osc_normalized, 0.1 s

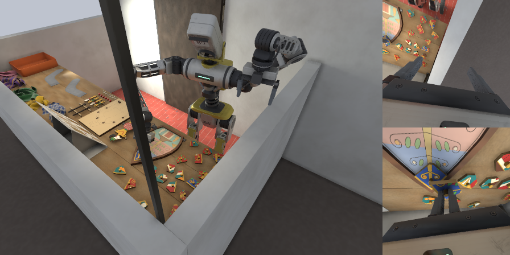R 510 -186 83, 43 7 -90, -17 99 0, 11. L 377 339 539, 0 0 -100, 0 100 0, 110. Base. Camera 1062 454 960, -65 -37 -66, -49 87 -1

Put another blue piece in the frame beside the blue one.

[-0.096, -0.105, -0.009, 0.000, 0.000, 0.000, 0.99, 0.000, 0.000, 0.000, 0.000, 0.000, 0.000, -1.00, 0.000, 0.000, 0.000]
